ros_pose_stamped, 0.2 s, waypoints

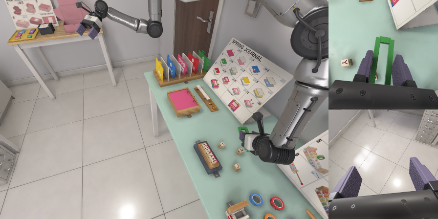R 446 -296 1081, 76 42 -50, 48 -88 -1, 94. L 8 571 873, -39 -65 -65, -86 51 0, 39. Base. Camera 487 732 1431, -32 -61 -73, -88 47 -1
right_pose: {position: {x: 0.4456, y: -0.2956, z: 1.0813}, orientation: {x: -0.840, y: -0.210, z: -0.484, w: 0.127}}
right_gripper: {position: 0.0940}
left_pose: {position: {x: 0.0076, y: 0.5707, z: 0.8727}, orientation: {x: 0.448, y: -0.789, z: 0.206, w: 0.367}}
left_gripper: {position: 0.0387}
base: {forward: 0.0000, left: 0.0000, turn_left: 0.000}

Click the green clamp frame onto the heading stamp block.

right_pose: {position: {x: 0.4457, y: -0.2956, z: 1.0813}, orientation: {x: -0.840, y: -0.210, z: -0.483, w: 0.128}}
left_pose: {position: {x: 0.0630, y: 0.5603, z: 0.8817}, orientation: {x: 0.494, y: -0.760, z: 0.231, w: 0.354}}
left_gripper: {position: 0.0000}
